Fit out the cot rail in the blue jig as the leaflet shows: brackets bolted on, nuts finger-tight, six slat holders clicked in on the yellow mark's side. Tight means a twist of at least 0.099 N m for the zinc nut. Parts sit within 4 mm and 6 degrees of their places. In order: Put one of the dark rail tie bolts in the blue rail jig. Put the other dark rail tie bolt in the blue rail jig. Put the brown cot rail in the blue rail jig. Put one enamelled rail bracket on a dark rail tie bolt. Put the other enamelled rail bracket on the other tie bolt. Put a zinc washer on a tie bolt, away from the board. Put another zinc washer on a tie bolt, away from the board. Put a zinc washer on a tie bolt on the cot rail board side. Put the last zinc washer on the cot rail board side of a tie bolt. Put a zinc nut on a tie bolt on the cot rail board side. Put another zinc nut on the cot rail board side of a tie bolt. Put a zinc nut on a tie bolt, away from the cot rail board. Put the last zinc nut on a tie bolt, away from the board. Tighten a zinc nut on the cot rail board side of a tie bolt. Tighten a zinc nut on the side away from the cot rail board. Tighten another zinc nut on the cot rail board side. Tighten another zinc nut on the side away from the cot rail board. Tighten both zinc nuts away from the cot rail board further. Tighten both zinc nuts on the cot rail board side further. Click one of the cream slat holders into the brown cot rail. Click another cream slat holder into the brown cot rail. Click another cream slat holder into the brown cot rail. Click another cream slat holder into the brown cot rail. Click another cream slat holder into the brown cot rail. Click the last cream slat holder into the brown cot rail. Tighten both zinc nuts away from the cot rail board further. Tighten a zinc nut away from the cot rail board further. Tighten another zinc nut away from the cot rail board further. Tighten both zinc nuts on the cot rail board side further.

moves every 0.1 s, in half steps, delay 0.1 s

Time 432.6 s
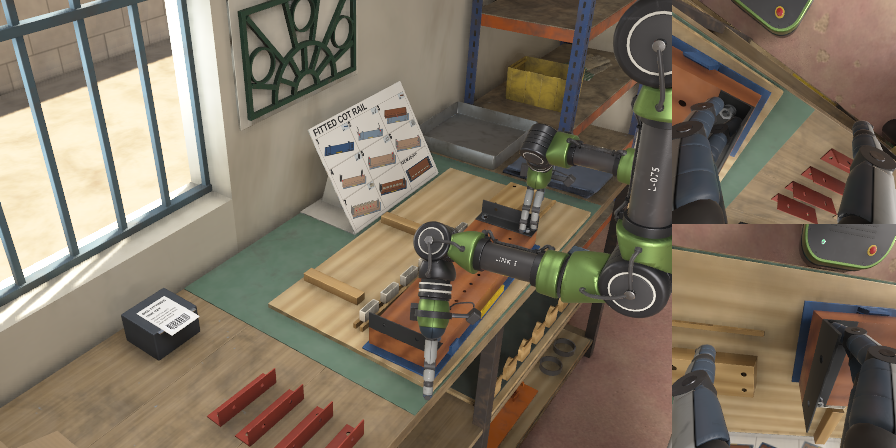C533 R621737628500600499457499410126t500415640i512554645m488576646e676666556 L540737497500600501484501401126t500586640i512428647m488445648e613666467

Ri500504500 Li500507500m500491500
Ri500503503 Li500509501m500484498
Ri500498504m500500499 Li500511501m500478494
Ri500495504 Li500515502m500474492
Ri500497504 Li500518502m500474492
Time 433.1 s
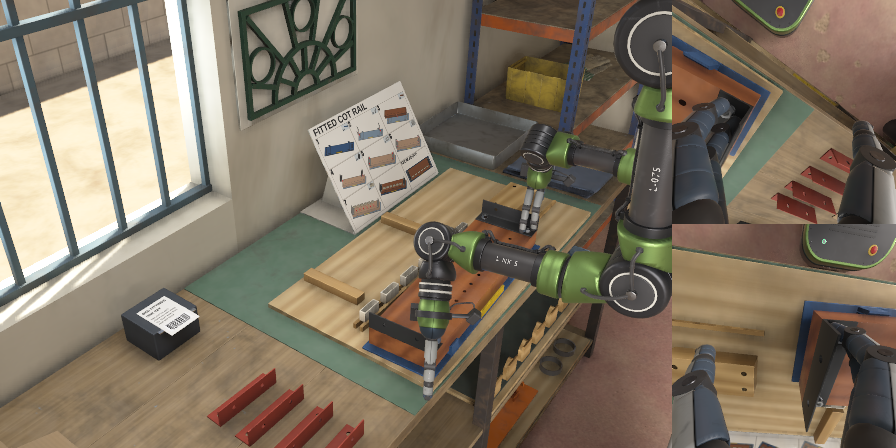C533 R620737628500600500457500409126t500415640i512553647m488576646e676666556 L540737496500600502484502401126t500586640i512435646m488443649e613666467

Rm500501500 Li500522503m500475491
Ri500501501 Li500524503m500475491
Ri500503499
Ri500505496
Ri500512499m500494501
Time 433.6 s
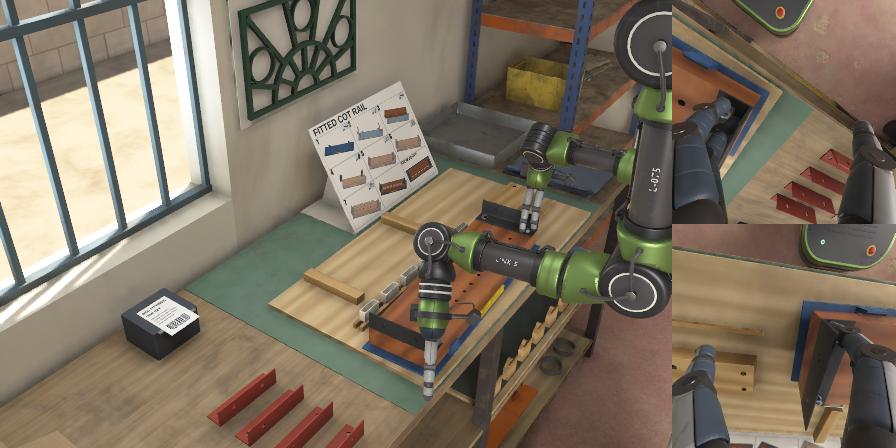C533 R620737628500600499457499410126t500415640i512553648m488577645e676666556 L540737496500600502484502401126t500586640i512435646m488442649e613666467

Ri500501503m500492502
Ri500491505m500492501
Ri500490505m500491501
Ri500490504m500491501
R502510500i500492504m500489501
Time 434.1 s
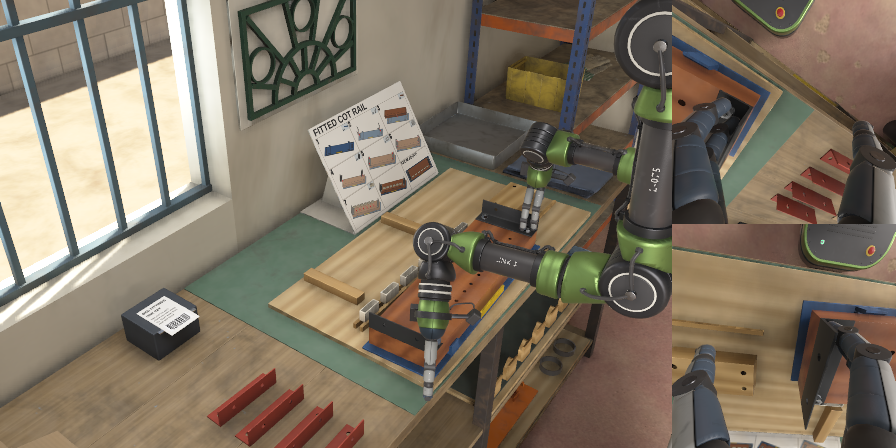C533 R620736628499600499458499409126t500415640i512552651m488567647e676666556 L540737496500600502484502401126t500586640i512435646m488442649e613666467

Ri500498503m500488501
Ri500506501m500487501
Ri500516497m500487500
Ri500526492
Ri500526492m500493500
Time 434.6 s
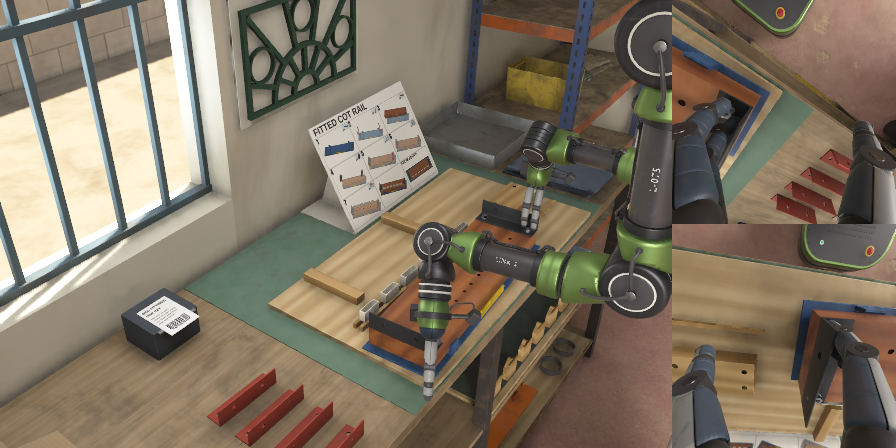C533 R620736628499600498458498409121t500414640i512555653m488552648e676666556 L540737496500600502484502401126t500586640i512435646m488442649e613666467

Ri500526491
Ri500526490
hold
hold
R508510487504522498500i500526490 L485506506496530500500
R516510480502544498500 L471506511496558502500
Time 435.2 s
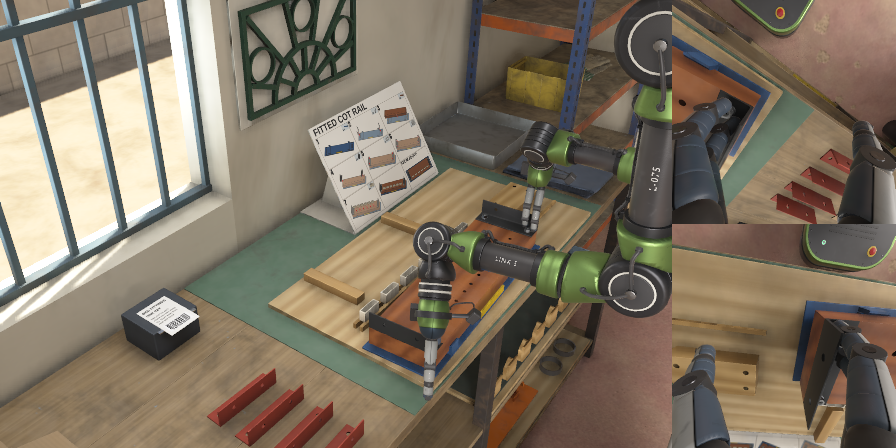C533 R621736629500600499458499409125t500414640i512561651m488552647e676666556 L540737497500600502484502401126t500586640i512436646m488443649e613666467

R523510474502560498500 L460506518496580502500
R523510472504566498500 L459506526498588502500i500515501m500486498
R525504475504566498500i500504498m500496500 L463506528498590502500m500496500
R525504473502566498500i500492504 L464506532498590504500m500503503
R523504470500566496500i500488505 L468504535498588504500m500502502
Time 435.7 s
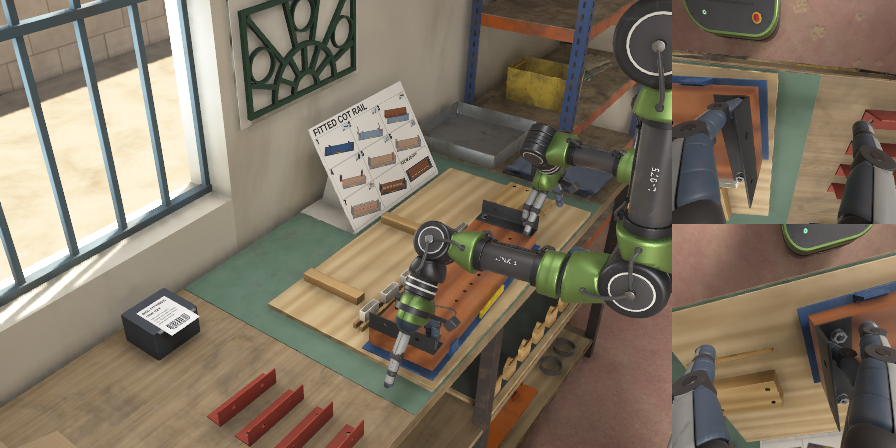C533 R625737624499600500425499434126t500414640i512585642m488551647e676666556 L532737501502600501433502426126t500586640i512450648m488424645e613666467

R522504468500562496500i500489505 L472504535497584506500m500503501
R515500474500548496500 L479500528499564506500m500503501
R510498483500530496500 L486498517499540506500
R507496491 L493498507
R504498496498506498500i500497501
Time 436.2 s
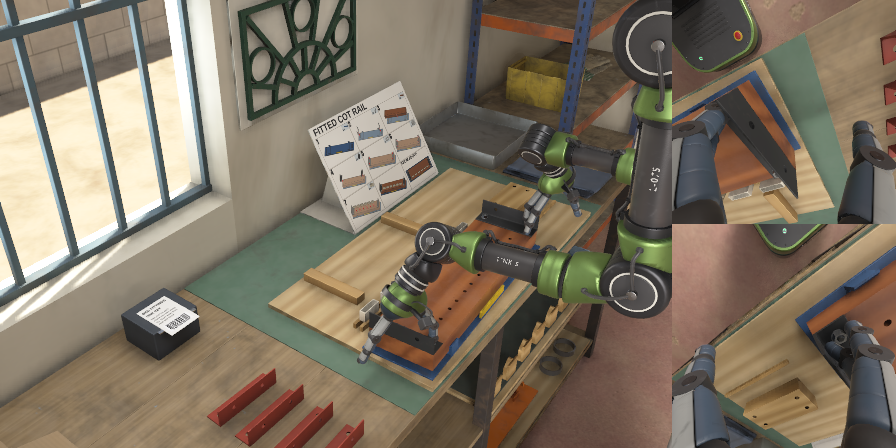C533 R628737619500600501407500464126t500414640i512573648m488554646e676666556 L528737507501600500407501464126t500586640i512447648m488426646e614666466

Ri500497502 Li500514501
R504498498500502500500i500496502 L498498498500502502500i500515501
hold
hold
Ri500497500
